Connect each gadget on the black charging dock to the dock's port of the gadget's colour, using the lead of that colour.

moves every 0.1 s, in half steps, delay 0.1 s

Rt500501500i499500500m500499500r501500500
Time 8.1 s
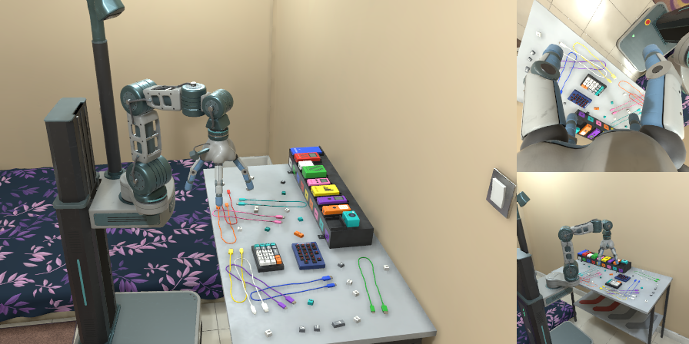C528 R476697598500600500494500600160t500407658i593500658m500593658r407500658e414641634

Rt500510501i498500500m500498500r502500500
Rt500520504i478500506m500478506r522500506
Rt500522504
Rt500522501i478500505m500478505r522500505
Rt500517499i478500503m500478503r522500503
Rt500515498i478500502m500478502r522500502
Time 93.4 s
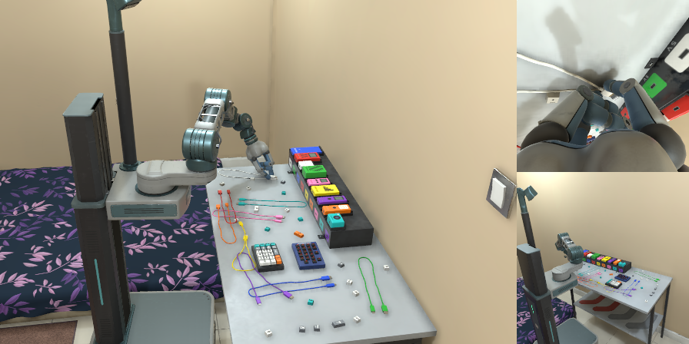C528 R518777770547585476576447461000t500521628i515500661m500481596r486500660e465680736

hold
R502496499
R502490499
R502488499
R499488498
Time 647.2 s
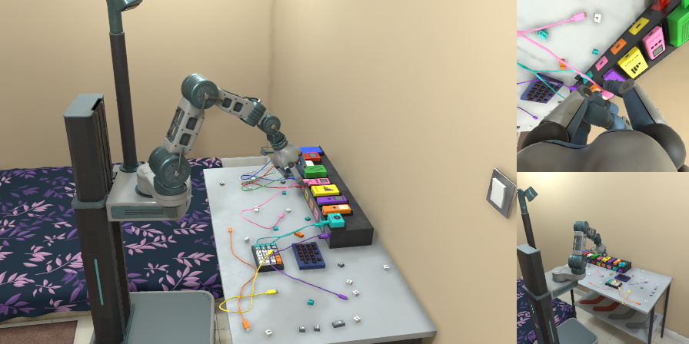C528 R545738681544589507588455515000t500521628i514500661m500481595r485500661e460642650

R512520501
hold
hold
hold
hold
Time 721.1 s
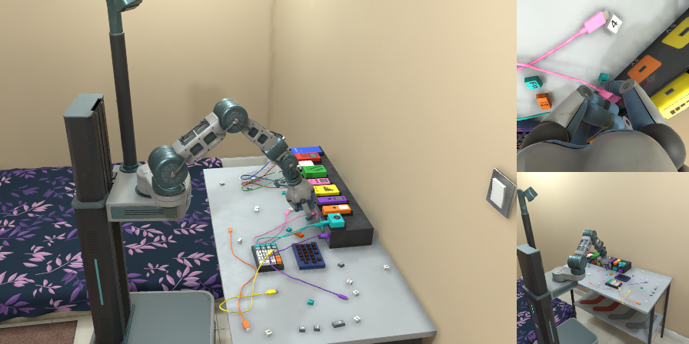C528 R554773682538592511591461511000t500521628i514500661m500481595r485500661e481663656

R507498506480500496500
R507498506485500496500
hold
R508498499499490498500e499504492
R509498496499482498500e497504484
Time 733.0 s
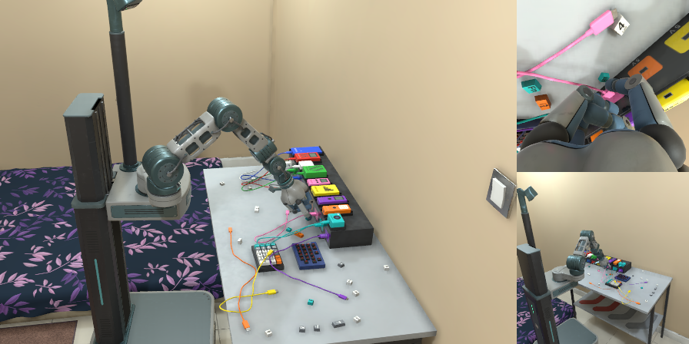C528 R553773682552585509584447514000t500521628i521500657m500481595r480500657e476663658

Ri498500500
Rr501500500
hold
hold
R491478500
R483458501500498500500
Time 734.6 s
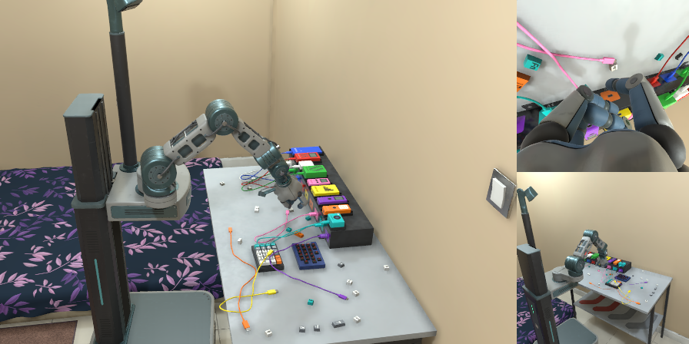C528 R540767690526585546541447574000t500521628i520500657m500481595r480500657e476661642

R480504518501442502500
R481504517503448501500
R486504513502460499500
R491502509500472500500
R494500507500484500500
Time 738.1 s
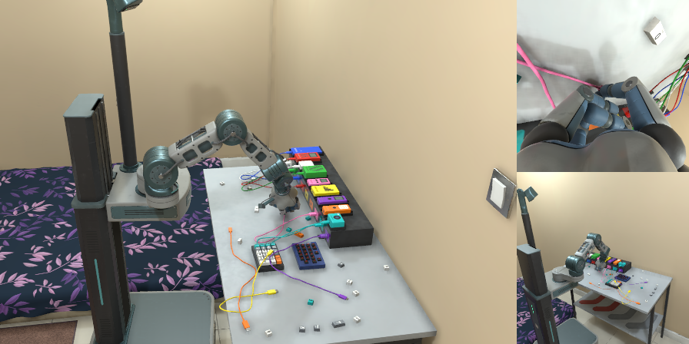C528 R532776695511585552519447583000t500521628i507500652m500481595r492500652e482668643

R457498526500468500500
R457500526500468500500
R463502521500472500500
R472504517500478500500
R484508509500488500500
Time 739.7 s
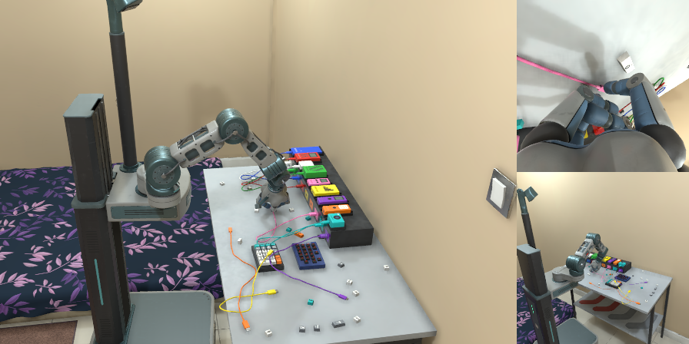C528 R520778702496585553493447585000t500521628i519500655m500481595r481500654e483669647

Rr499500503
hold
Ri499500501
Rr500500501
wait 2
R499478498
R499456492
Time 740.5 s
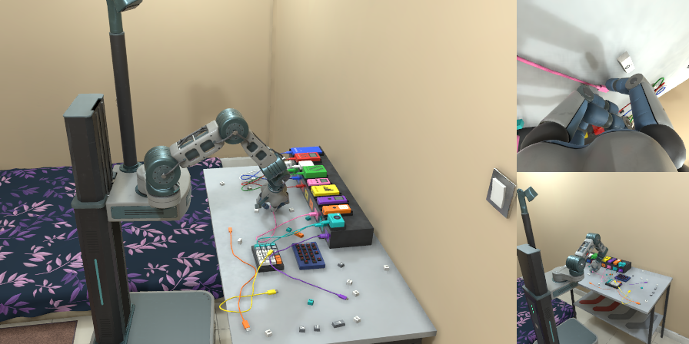C528 R520776702496585553493447585000t500521628i520500658m500481595r480500658e482668646

R494446472500514500500
R490452449501528502500
R485466423500540500500e433460453
R482482407500548500500e426470452
R479494400500552500500
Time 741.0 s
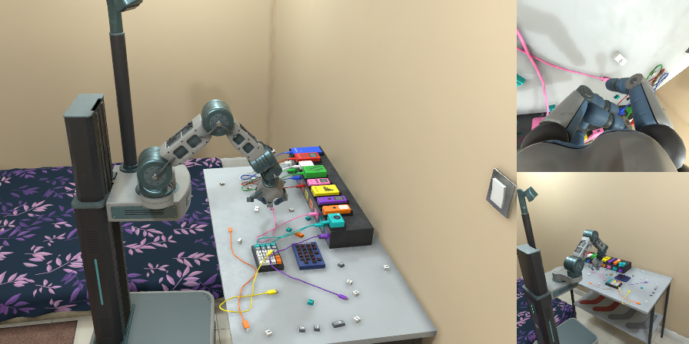C528 R517766686510585552517447583000t500521628i520500658m500481595r480500658e467658637

R481498399500550500500
R482500401498550501500
R482500401498550501500
R482500401500550500500
R482502401500550500500
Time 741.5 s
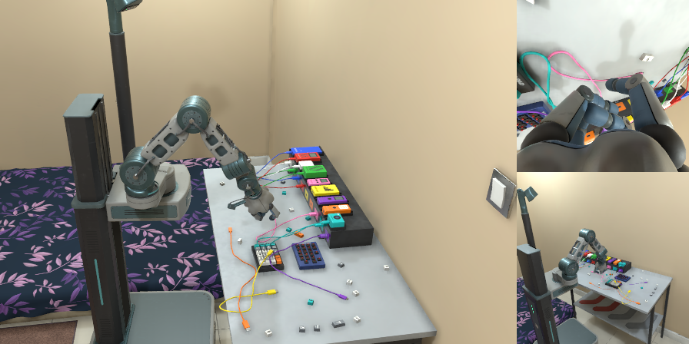C528 R513766659533585542553447567000t500521628i520500658m500481595r480500658e452651627

R482500401500552500500
R482500403498552501500e454488481
R482500403498550501500
R484500402500550500500
R484500402500550500500
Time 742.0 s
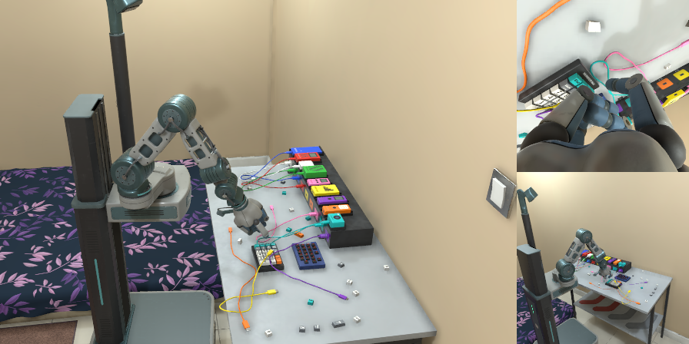C528 R509766635547585524575447539000t500521628i520500658m500481595r480500658e443649622

R484500402500550500500
R485500404498550501500
R485500404498550501500e478500490
R485500404500552500500e480502489
R485500404500552500500e487502491
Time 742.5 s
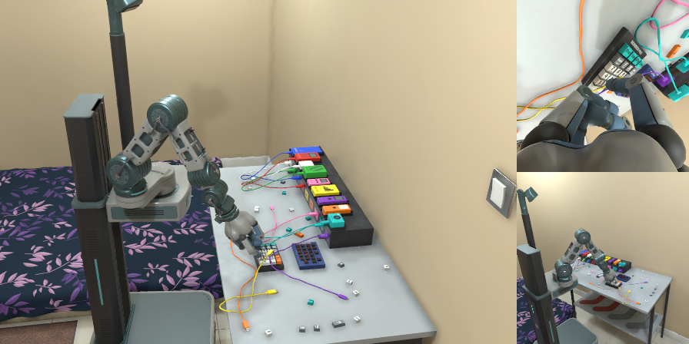C528 R504766606553585498585447496000t500521628i520500658m500481595r480500658e435648617

R487500403498550501500
R487500403498550501500
R487498403498552501500
R487500403498552501500
R487500403498550501500
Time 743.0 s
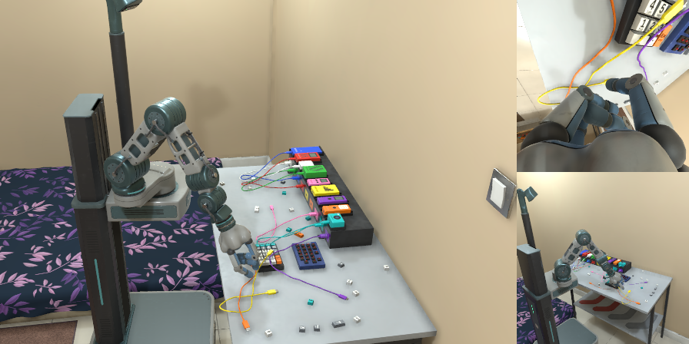C528 R500766579546585474574448458000t500521628i520500658m500481595r480500658e436649613

R489500402498550501500
R488500400498552501500e518520481
R490502404499550498500
R488504409499548498500
R491506416498544501500
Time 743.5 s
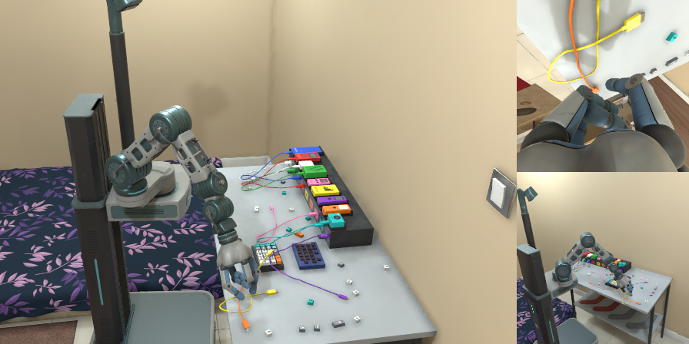C528 R496766552530585457548447430000t500521628i520500658m500481595r480500658e441654607

R495508434498534501500
R495506456498524501500
R497504479
R499502494
R500500500500500500500
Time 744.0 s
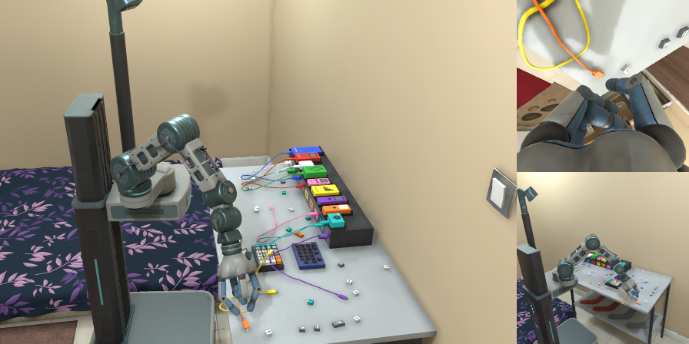C528 R495768542521585451534447422000t500521628i520500658m500481595r480500658e446658603

hold
R501500502
hold
hold
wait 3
R505518498500498500500
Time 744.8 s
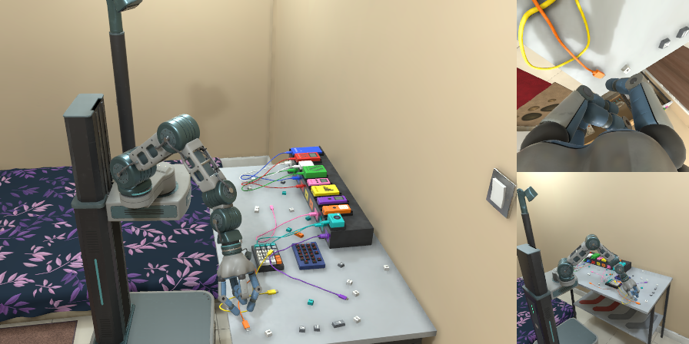C528 R495768542521585451534447422000t500521628i520500658m500481595r480500658e446658603

R508536494
R508540494499496498500
R505530496
R500522500
R500518500
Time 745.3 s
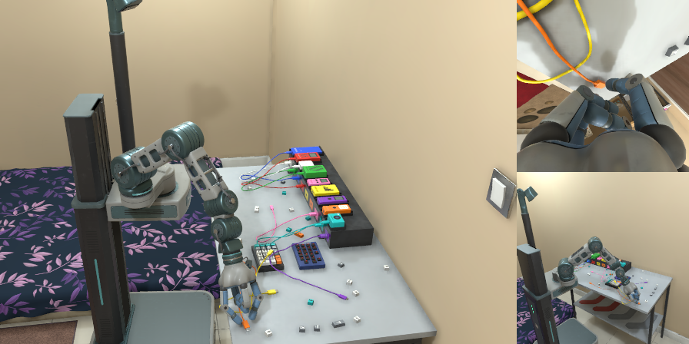C528 R497776541522585452535447423000t500521628i520500658m500481595r480500658e450663600

R500510500
R500504500
hold
hold
Ri491500500r508500500
Ri481500491r519500491
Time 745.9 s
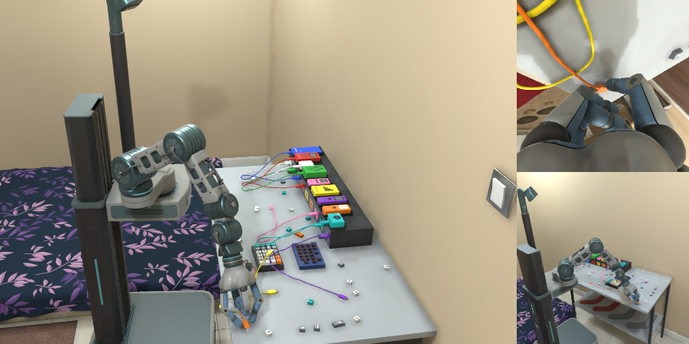C528 R497777541522585452535447423000t500521628i520500658m500481595r480500658e451664600

Ri481500490r519500490
Ri482500490r518500490
Ri483500489r517500489
Ri483500488r517500488
hold
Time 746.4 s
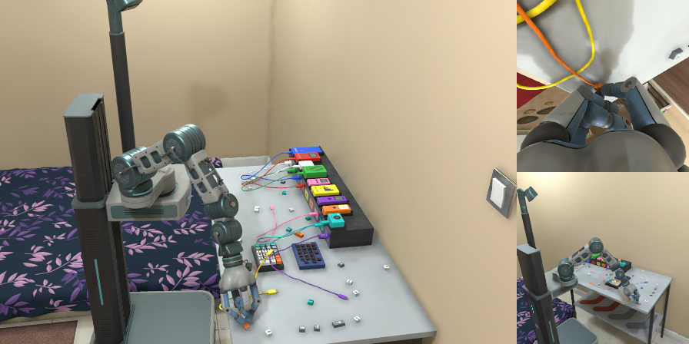C528 R497777541522585452535447423000t500521628i508500654m500481595r491500654e451664600

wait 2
R501480502
R502458504
R503442507500498500500
R505438511501494502500e472464521
R507436515501492502500e467466524
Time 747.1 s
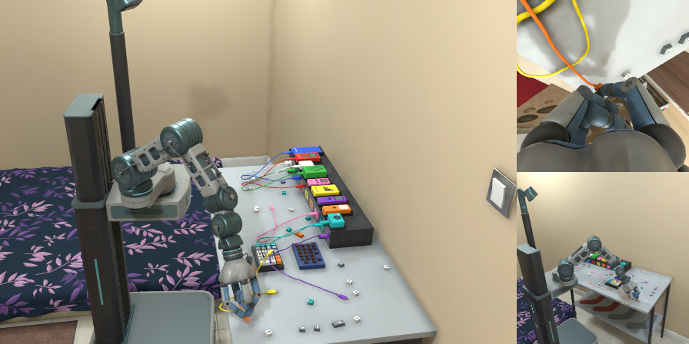C528 R497768542523585452536447424000t500521628i508500654m500481595r491500654e446657603

R505434520500494500500
R503426525494494496500
R501424532491492495500
R497420537489492494500
R496420539489492494500
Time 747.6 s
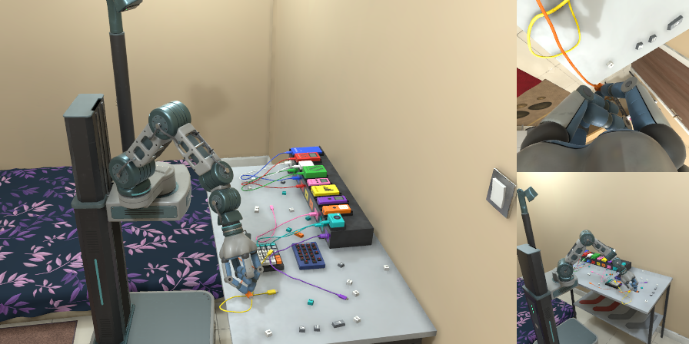C528 R498749549528582450540443429000t500521628i508500654m500481595r491500654e435646613

R497420541488492492500
R498418540488492492500
R497414537486494493500
R496414535485494491500
R498412534484492490500
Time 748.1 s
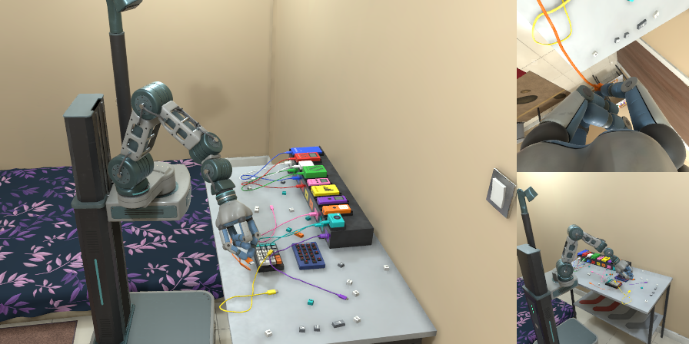C528 R497726559538573443540432439000t500521628i508500654m500481595r491500654e420637625

R497408532481492487500
R497406532481494487500
R498406529481494487500
R500406529481494487500
R499406527483494486500
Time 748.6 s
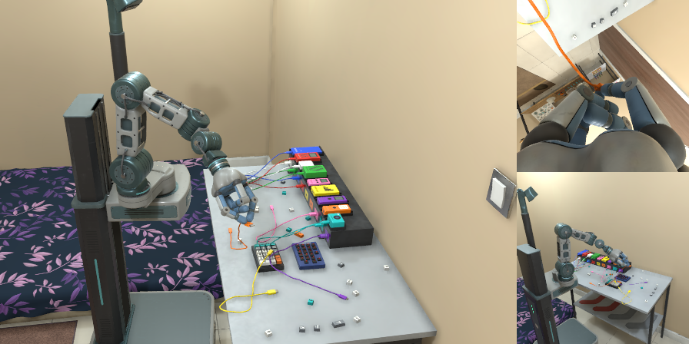C528 R497701567550557435535418455000t500521628i508500654m500481595r491500654e403634631

R499406527483494486500e452498511
R500410524483494486500
R499416522483496486500
R506422517485496487500
R506426513486498489500
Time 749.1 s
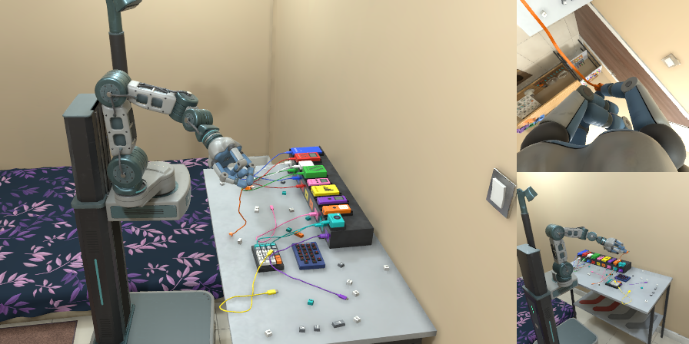C528 R497677574559540430526408470000t500521628i508500654m500481595r491500654e393634632

R504426514486498489500
R507426510486498489500
R510428507488496488500
R509434505489496490500
R508440503490498492500
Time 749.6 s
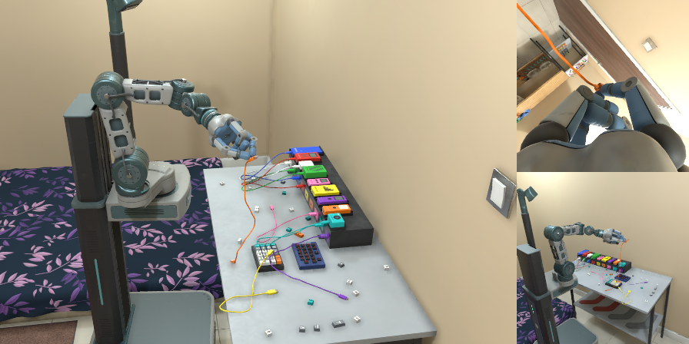C528 R499657576565525428517403481000t500521628i508500654m500481595r491500654e391635630

R510442502490498492500
R512442501490498492500
R510442498490498492500
R512444497491498489500
R512444497491498489500e507498506
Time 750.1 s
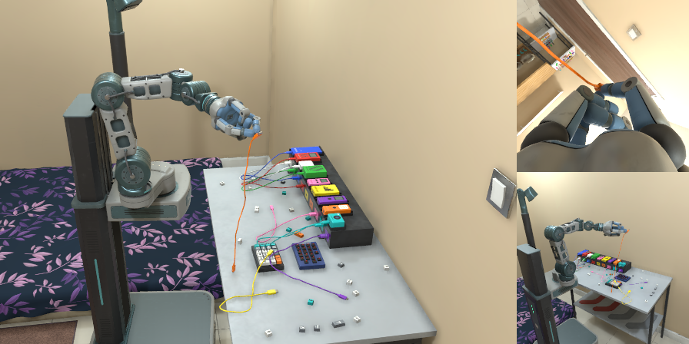C528 R501641576567514427510401490000t500521628i508500654m500481595r491500654e392635629

R510444498490498492500e510498507
R508450499492498493500
R509460500493498494500
R506478499496500495500
hold
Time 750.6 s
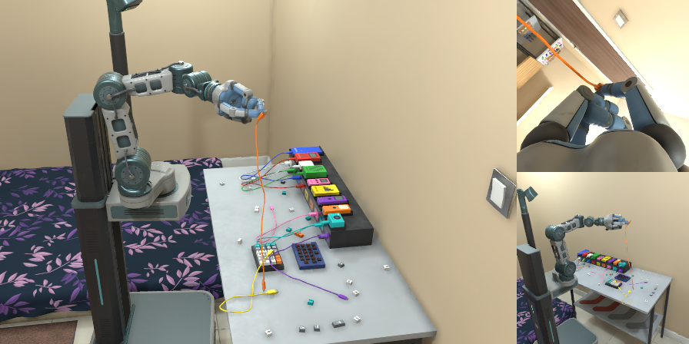C528 R504628576569504428503400497000t500521628i508500654m500481595r491500654e394635629

R500498500
hold
R500500500
hold
hold
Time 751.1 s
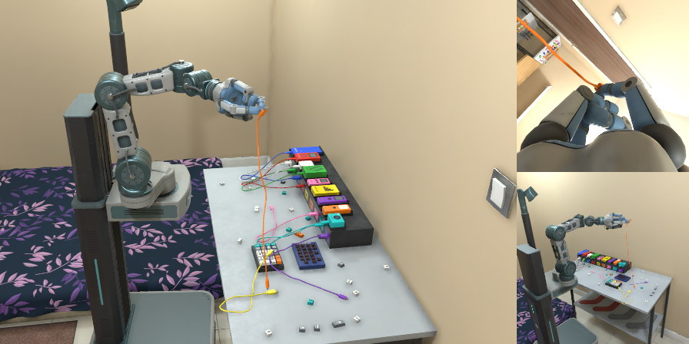C528 R504628576569503428502400498000t500521628i508500654m500481595r491500654e394635629

hold
hold
hold
hold
hold
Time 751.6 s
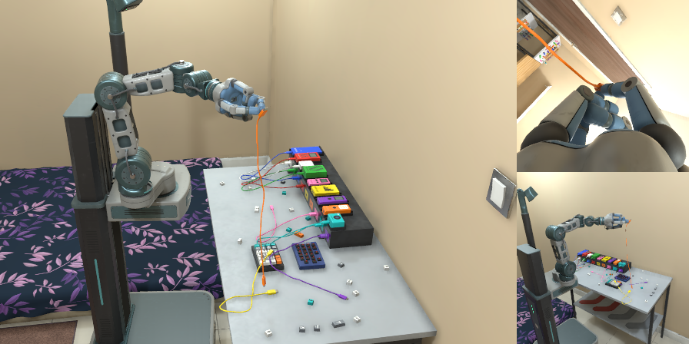C528 R504628576569503428502400498000t500521628i508500654m500481595r491500654e394635629

hold
hold
hold
hold
hold
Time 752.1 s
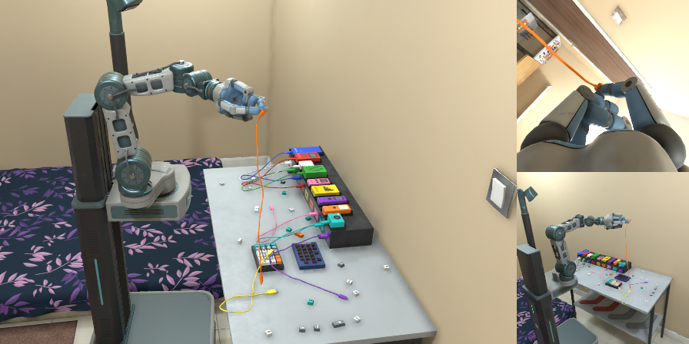C528 R504628576569503428502400498000t500521628i508500654m500481595r491500654e394635629

hold
hold
hold
hold
hold
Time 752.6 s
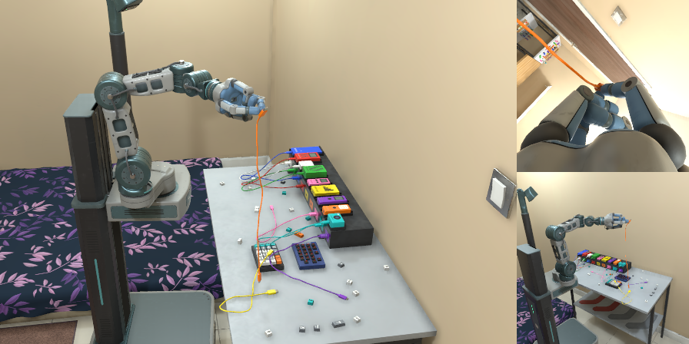C528 R504628576569503428502400498000t500521628i508500654m500481595r491500654e394635629

hold
hold
hold
hold
hold
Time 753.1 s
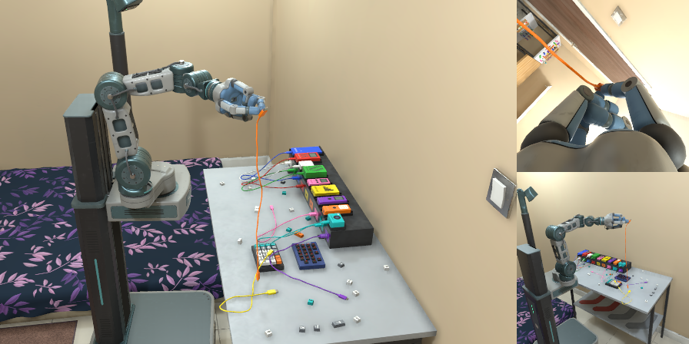C528 R504628576569503428502400498000t500521628i508500654m500481595r491500654e394635629

hold
hold
hold
hold
hold
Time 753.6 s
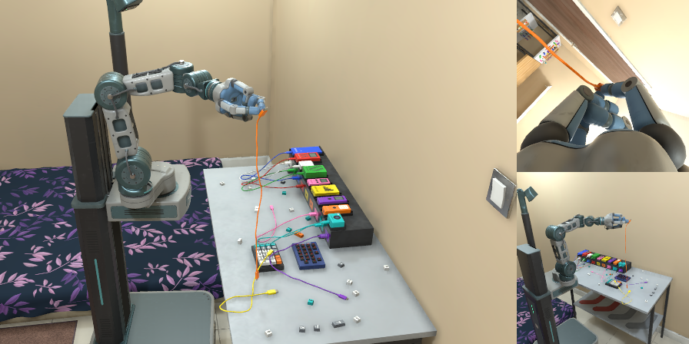C528 R504628576569503428502400498000t500521628i508500654m500481595r491500654e394635629

hold
hold
hold
hold
hold
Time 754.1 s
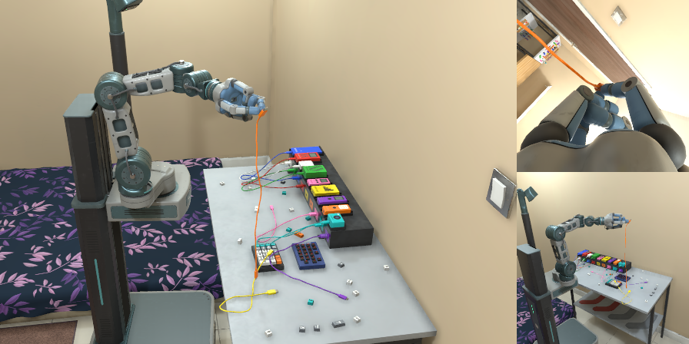C528 R504628576569503428502400498000t500521628i508500654m500481595r491500654e394635629

hold
hold
R507500510
R515500519
R522500525
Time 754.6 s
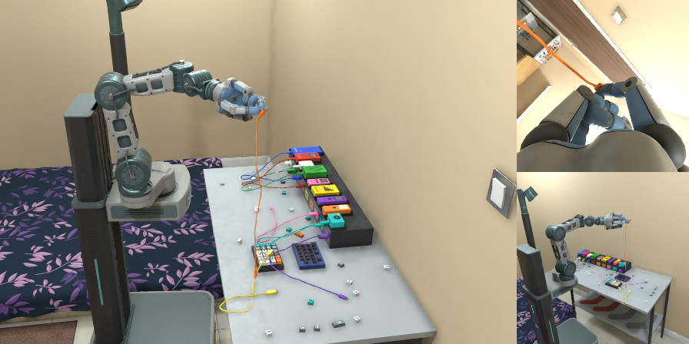C528 R505628577569503428502400498000t500521628i508500654m500481595r491500654e395635629

R526500528
R526494532500496500500
R531488539500490500500
R531480545500484500500
R536476552500480500500
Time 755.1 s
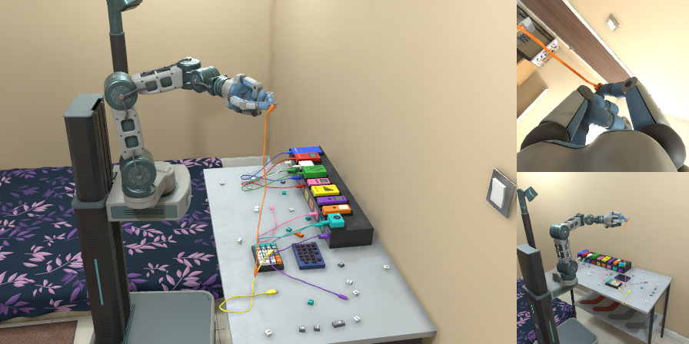C528 R512626586572503431502400498000t500521628i508500654m500481595r491500654e401634628

R537474558500478500500
R540476565500478500500
R544476572500476500500
R547482580500476500500
R547486584499476498500
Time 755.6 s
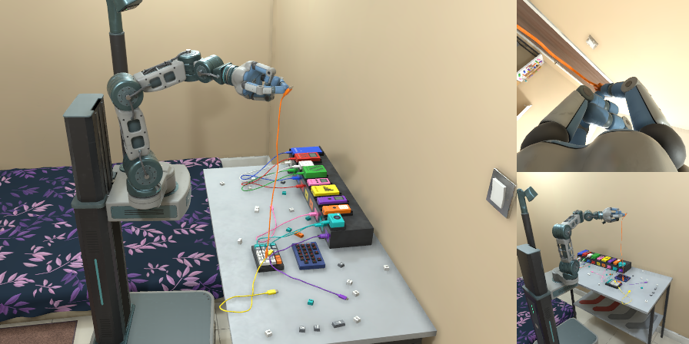C528 R523620603585504447503400498000t500521628i508500654m500481595r491500654e406634627

R547490589499476498500e528498509
R543494590498476501500e527498512
R538496590498476501500
R535500592500476500500
R533502593500478500500
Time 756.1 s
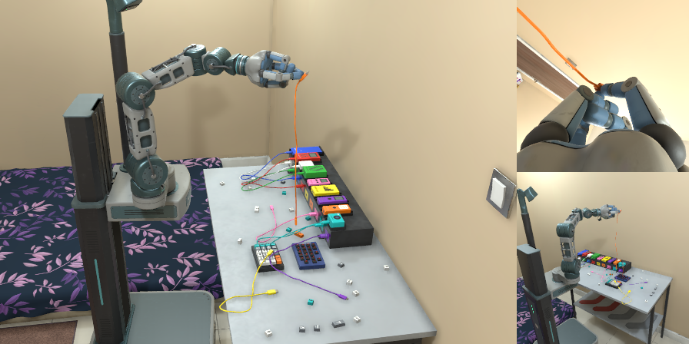C528 R535618628594504466504400499000t500521628i508500654m500481595r491500654e414634628

R528502591500478500500
R523506590500478500500
R518508588500478500500
R516510589500478500500
R514510584500480500500
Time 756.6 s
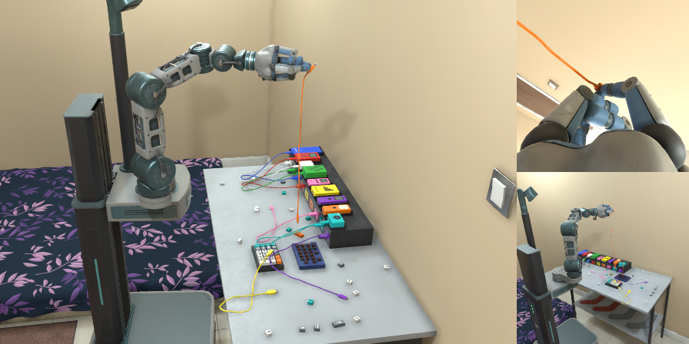C528 R541619653599504486504400500000t500521628i508500654m500481595r491500654e421634631

R511512578500480500500
R508512571500480500500
R506514561500480500500e501500506
R502516554500480500500
R500518548500482500500
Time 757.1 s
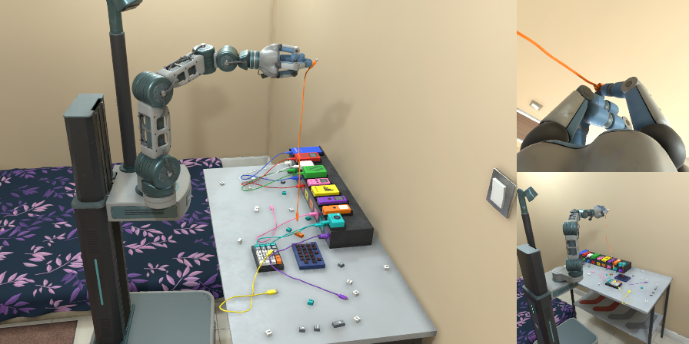C528 R544623672600504504504400501000t500521628i508500654m500481595r491500654e423634632

R500526544500488500500
R500534539500494500500
R498540540500496500500e520500504
R497538537e528498503
R499524522e521500502
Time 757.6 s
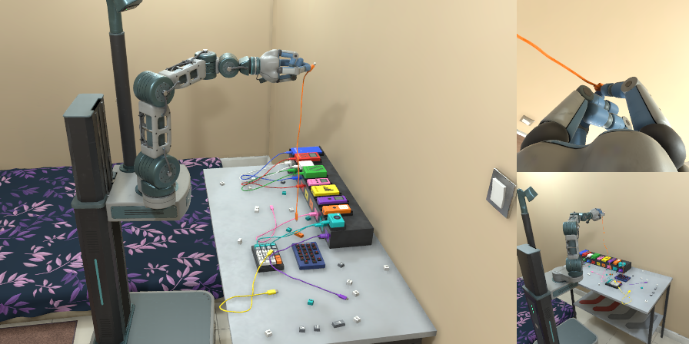C528 R544631684599504512504400501000t500521628i508500654m500481595r491500654e427634633

R498508510
hold
hold
hold
hold
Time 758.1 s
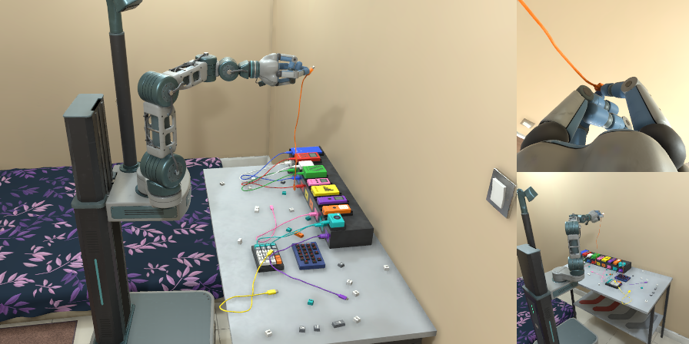C528 R543633686599504512504400501000t500521628i508500654m500481595r491500654e428634633

hold
hold
hold
hold
hold
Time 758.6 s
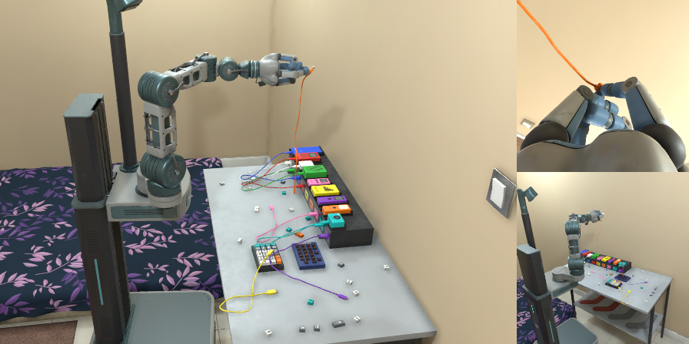C528 R543633686599504512504400501000t500521628i508500654m500481595r491500654e428634633

hold
hold
hold
hold
hold
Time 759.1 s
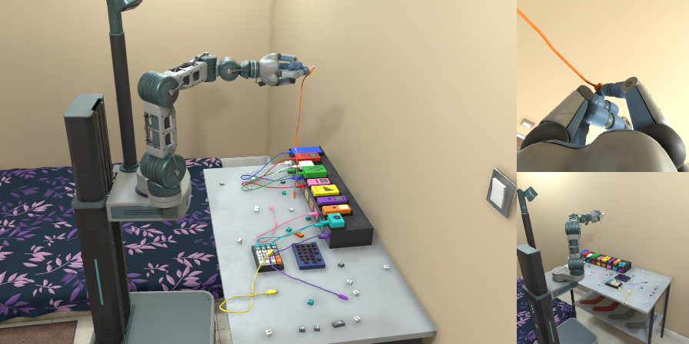C528 R543633686599504512504400501000t500521628i508500654m500481595r491500654e428634633

hold
hold
hold
hold
hold
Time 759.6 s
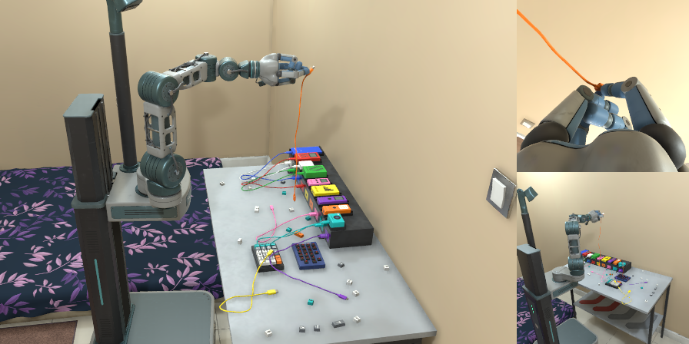C528 R543633686599504512504400501000t500521628i508500654m500481595r491500654e428634633

hold
hold
hold
hold
hold
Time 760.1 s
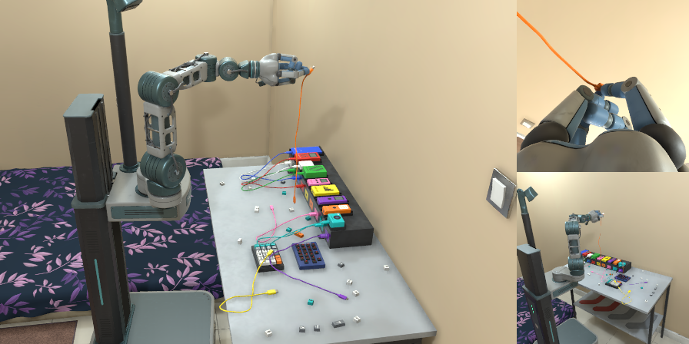C528 R543633686599504512504400501000t500521628i508500654m500481595r491500654e428634633

hold
hold
hold
hold
hold
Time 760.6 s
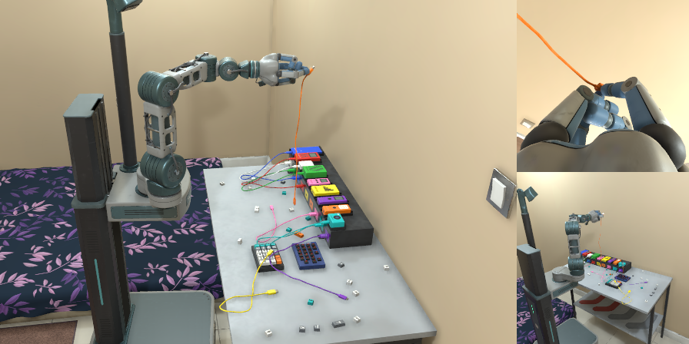C528 R543633686599504512504400501000t500521628i508500654m500481595r491500654e428634633

hold
hold
hold
hold
hold
